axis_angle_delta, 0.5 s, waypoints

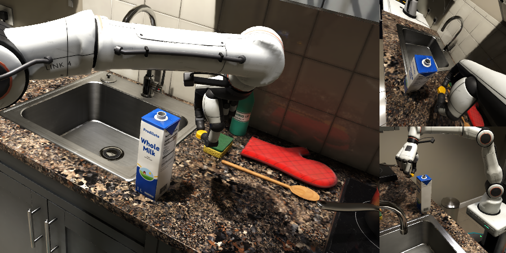R 571 -245 1105, 1 -1 -100, 75 67 1, 10, tips 25 43 154, 25 87 156, 9 64 89, -14 60 81, -31 60 73. Camera -109 -510 1560, 78 35 -51, 48 -86 15

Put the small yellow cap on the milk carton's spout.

position: -1.8 6.5 8.0; rotation: 0.03 0.04 1.00 17.2; gripper: 0.0; thumb: 0.1 0.6 -0.2; index: 0.1 -0.5 -0.2; middle: 0.0 -0.1 0.1; ring: -0.1 0.1 -0.1; little: 0.1 0.0 0.0
